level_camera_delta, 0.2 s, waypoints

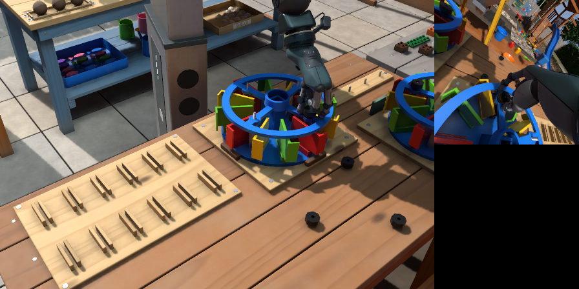R 204 575 813, 0 100 0, 32 0 -95, 8, tips 0 31 124, 31 64 125, 7 43 73. Base. Camera 680, 0 64 77, 100 0 0

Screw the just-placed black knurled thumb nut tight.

R500500500499500501492t513513499i493486497m500500499 B500500500
